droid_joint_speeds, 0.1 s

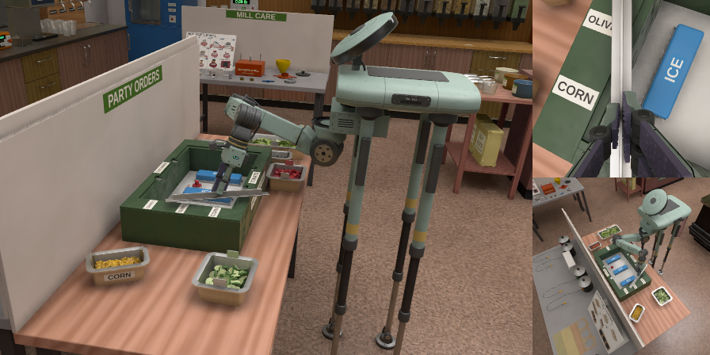R joints 11 107 -70 116 -86 92 86, 547 369 169, 29 24 -93, 40 -91 -11, 3. Torso joints 568. Base. Camera 219 1741 829, 12 -91 -40, -99 -15 5

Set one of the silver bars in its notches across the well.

[0.55, -0.05, 0.07, 0.15, -0.03, 0.03, 0.27, 1.00, 0.000, 0.000, 0.000, 0.00]
